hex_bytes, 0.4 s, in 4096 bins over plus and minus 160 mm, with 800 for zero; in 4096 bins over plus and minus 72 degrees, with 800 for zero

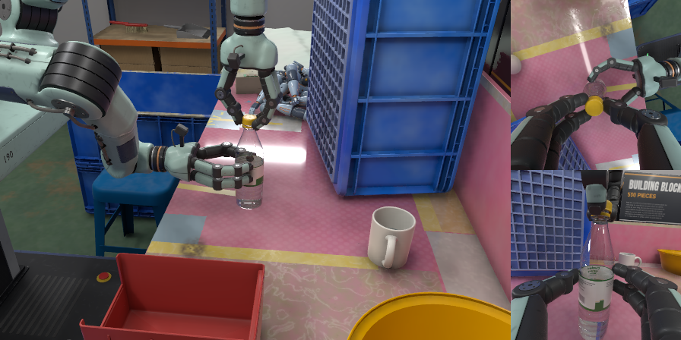R -19 510 912, 99 0 -10, -10 0 -99, 50, tips 0 -36 176, 15 37 178, -15 37 177. L -11 396 912, 0 100 0, -95 0 31, 18, tips 0 21 176, 15 -21 177, -15 -18 177. Camera 613, 0 50 87, 100 -1 0

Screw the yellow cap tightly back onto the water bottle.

800800800800800800C408008008008008008008008008007EA7EF8068017FFC15F94800800800800800800800800800
